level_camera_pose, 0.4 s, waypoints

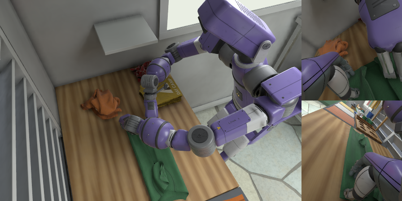R 11 1004 661, -1 100 0, 5 0 -100, 36, tips 15 21 125, 21 72 125, 4 72 125, -13 73 122. L -109 1004 615, 0 100 0, 49 0 -87, 36, tips 15 -21 124, 21 -72 126, 4 -72 125, -13 -73 121. Base. Camera 1823, 0 78 62, 100 0 0
R503751415499600500505500400036t500500500i500500500m500500500r500500500 L473751404500600500549500413036t500500500i500500500m500500500r500500500 B500500500

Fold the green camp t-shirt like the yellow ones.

R503752414499600500505500400020t500508500i500491500m500492500r500490500 L473751402500600500549500413022t500493500i500508500m500508500r500508500
